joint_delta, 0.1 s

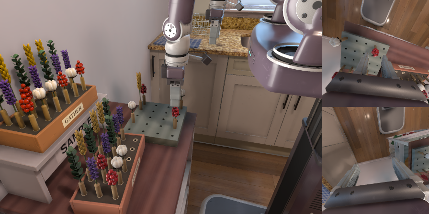R joints 26 2 37 123 0 18 -26, 285 -301 247, 0 0 -100, 0 100 0, 94. L joints -17 25 41 105 -1 10 29, 348 99 149, -1 1 -100, -19 98 1, 37. Torso joints 914. Base. Camera 196 694 511, 27 -80 -54, -95 -32 -1

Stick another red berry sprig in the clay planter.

L501508503494499495500500 B500500500
